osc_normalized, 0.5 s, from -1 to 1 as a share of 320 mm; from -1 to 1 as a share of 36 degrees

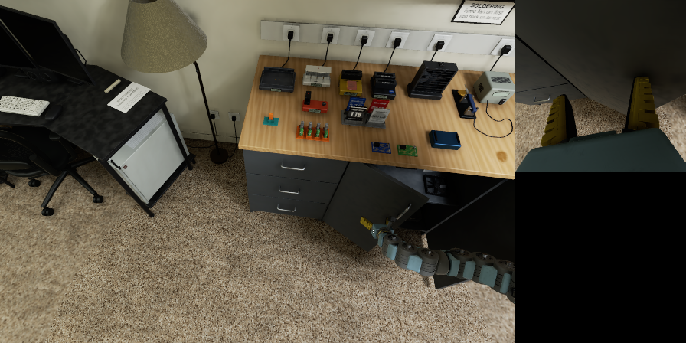R 515 -321 543, 21 -76 -61, -96 -27 0, 92. Base. Camera 867 346 1843, 19 -49 -85, -94 -33 -2

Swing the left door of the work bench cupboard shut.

[-0.046, -0.262, -0.001, -0.023, -0.007, -0.075, -1.00, 0.000, 0.000, 0.000]
